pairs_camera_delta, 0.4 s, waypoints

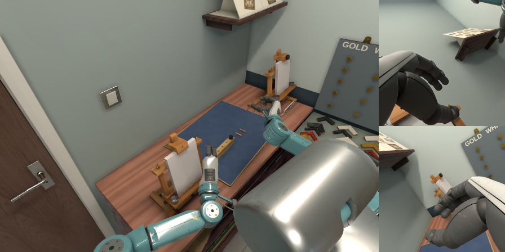R 299 -100 960, -46 -34 82, 84 -46 28, 33, tips 15 23 124, 24 71 126, 6 71 125. L 79 114 827, 4 -26 96, 4 96 26, 40, tips 15 -19 124, 24 -74 125, 6 -75 125. Base. Camera 1696, -6 -77 -64

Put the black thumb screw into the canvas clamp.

R: position x=+0 y=+0 z=-1 rotation rx=+0.0 ry=-0.1 rz=+0.5 grip=+1 thumb thumb_x=+0 thumb_y=+0 thumb_z=+0 index index_x=+0 index_y=+0 index_z=+0 middle middle_x=+1 middle_y=+1 middle_z=+0 | L: position x=+0 y=+1 z=-1 rotation rx=+0.5 ry=-0.1 rz=+0.1 grip=-1 thumb thumb_x=+0 thumb_y=+0 thumb_z=+0 middle middle_x=+0 middle_y=+1 middle_z=-1 | base forward=+37 left=-58 turn_left=-7.0
